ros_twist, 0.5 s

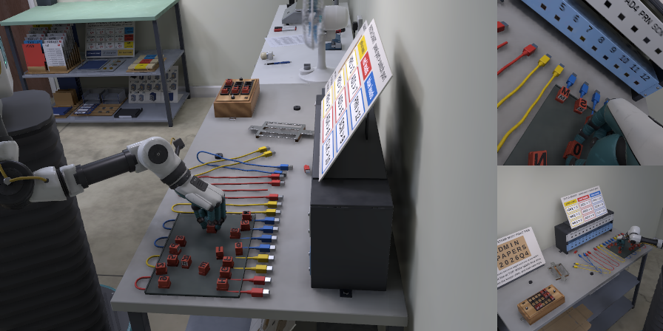R 449 -495 868, 0 0 -100, 84 -54 0, 8, tips 15 30 125, 15 62 127, 7 44 74, -10 40 66, -22 39 59. Base. Camera 198 -1474 1570, 30 82 -48, 92 -37 -7

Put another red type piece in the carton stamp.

twist: {linear: {x: 0.000, y: -0.001, z: 0.029}, angular: {x: 0.00, y: 0.00, z: 0.00}}
gripper: {position: 0.000}
thumb: {thumb_x: 0.002, thumb_y: 0.015, thumb_z: -0.006}
index: {index_x: 0.003, index_y: -0.013, index_z: -0.007}
middle: {middle_x: 0.000, middle_y: 0.000, middle_z: -0.009}
ring: {ring_x: 0.000, ring_y: 0.000, ring_z: -0.009}
little: {little_x: 0.002, little_y: 0.001, little_z: -0.006}
cmd_vel: {linear: {x: 0.000, y: 0.000}, angular: {z: 0.000}}
